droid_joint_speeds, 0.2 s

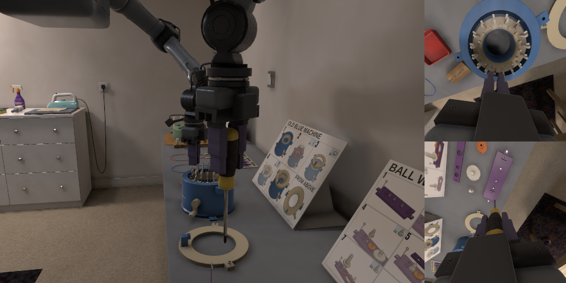R joints 98 66 -126 130 -65 -15 -153, 313 -313 322, 0 0 -100, -84 -54 0, 30. L joints 56 49 -103 106 -56 -30 106, 321 244 158, 0 0 -100, -55 -84 0, 10. Torso joints 743. Base. Camera 207 -793 473, 16 96 -23, 99 -17 1

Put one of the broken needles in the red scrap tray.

[0.00, 0.00, 0.00, 0.00, 0.00, 0.00, 0.00, 1.00, -0.11, -0.08, -0.02, -0.20, 0.17, 0.00, -0.15, 0.89, 0.000, 0.000, 0.000, 0.00]
